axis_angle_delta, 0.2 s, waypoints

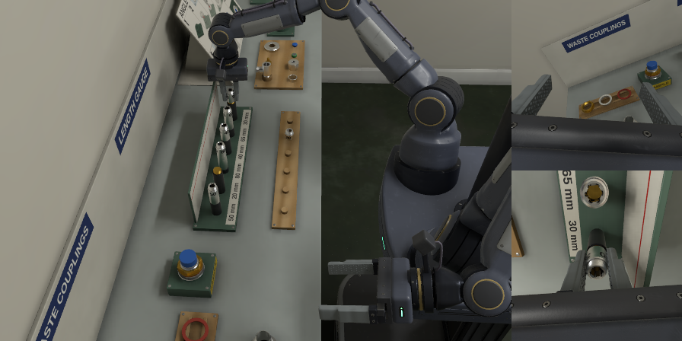R 588 -397 99, 0 0 -100, 100 5 0, 24. L 322 342 321, 98 -7 -21, -15 -89 -43, 110. Base. Camera 374 743 1047, 9 -66 -74, -100 -8 -5

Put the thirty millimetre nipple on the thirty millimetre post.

right position: 0.0 0.0 -0.1; rotation: 0.00 0.00 -1.00 29.4; gripper: 1.3
left position: 0.0 0.0 0.0; rotation: -0.37 -0.90 -0.22 0.1
base: 0.0 0.0 0.0
